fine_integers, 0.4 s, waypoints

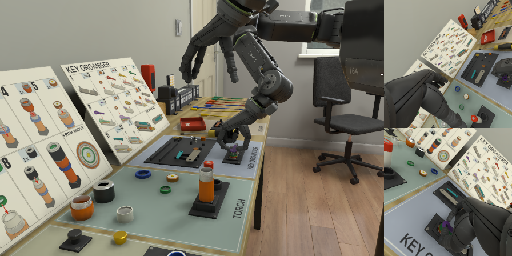R 455 -53 25, 5 4 -100, 93 -36 3, 8, tips 15 24 91, 15 51 93, 6 37 56, -9 35 50, -18 34 45. L 541 94 242, 0 0 -100, -72 70 0, 81, tips 13 10 103, 18 -89 104, 3 -90 105, -11 -90 102, -24 -88 86. Base. Camera 661 693 307, -12 -95 -27, -99 13 -1
45499,-5322,2515,-25787,-17769,-965,759,1451,2389,9104,1476,5140,9261,569,3676,5612,-877,3498,4968,-1819,3431,4476,54072,9362,24187,12243,-28901,-23,8060,1262,1036,10329,1774,-8905,10425,336,-8955,10525,-1055,-9011,10210,-2367,-8788,8574,0,0,0

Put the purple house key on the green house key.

45515,-5384,1849,-25809,-17768,-946,0,1487,2740,8952,1534,4651,9047,567,3677,5603,-895,3516,4949,-1783,3427,4468,54075,9321,24222,12245,-28908,-35,8060,1262,1036,10329,1774,-8905,10425,336,-8955,10524,-1055,-9011,10210,-2367,-8788,8574,-3,-1,3
